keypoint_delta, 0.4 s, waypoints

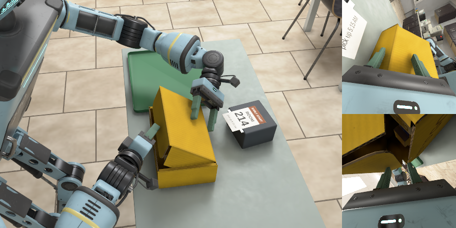R -58 794 670, 36 26 90, -47 88 -6, 44. L 93 815 736, -20 28 -94, -64 -76 -9, 72. Base. Camera 916, 0 73 69, 100 0 0

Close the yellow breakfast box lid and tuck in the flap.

R500503500500510499485511497 L496499499501514502503500502 B500500500
